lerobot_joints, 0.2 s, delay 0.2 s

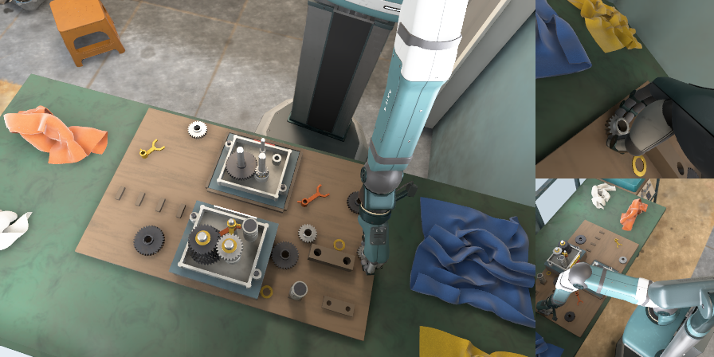R joints -24 68 91 -16 0, 608 258 33, 0 0 -100, 92 40 0, 30, tips 15 22 125, 24 66 126, 7 67 125. Torso joints 781. Base. Camera 864 81 858, -38 -13 -92, -38 93 3
{"j1.pos": -23.8, "j2.pos": 67.9, "j3.pos": 90.7, "j4.pos": -15.5, "j5.pos": 0.3, "grip.pos": 31, "thumb_x.pos": 14.8, "thumb_y.pos": 21.7, "thumb_z.pos": 124.6, "index_x.pos": 24.1, "index_y.pos": 66.3, "index_z.pos": 125.5, "middle_x.pos": 6.6, "middle_y.pos": 67.2, "middle_z.pos": 125.1, "t1.pos": 781.2, "forward.pos": 0.0, "left.pos": 0.0, "turn_left.pos": 0.0}

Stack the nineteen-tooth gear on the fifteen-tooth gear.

{"j1.pos": -23.1, "j2.pos": 62.9, "j3.pos": 95.3, "j4.pos": -15.0, "j5.pos": 0.1, "grip.pos": 15, "thumb_x.pos": 16.9, "thumb_y.pos": 41.5, "thumb_z.pos": 120.4, "index_x.pos": 23.1, "index_y.pos": 57.3, "index_z.pos": 123.4, "middle_x.pos": 5.8, "middle_y.pos": 59.5, "middle_z.pos": 122.4, "t1.pos": 781.3, "forward.pos": 0.0, "left.pos": 0.0, "turn_left.pos": 0.0}
